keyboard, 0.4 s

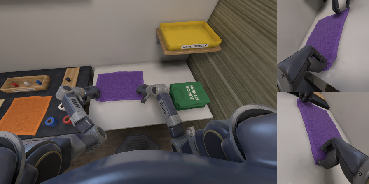R 24 685 361, -1 100 1, -72 -2 69, 34, tips 15 22 124, 21 71 126, 4 72 125, -12 72 121, -28 74 109. L -315 681 347, 2 100 2, -66 2 -75, 1, tips 15 -37 125, 21 -52 126, 3 -53 126, -13 -47 121, -27 -49 110. Base. Head -6 60. Camera 1511, 0 87 50, 100 0 0

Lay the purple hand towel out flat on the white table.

R> d1 f11 L> x1
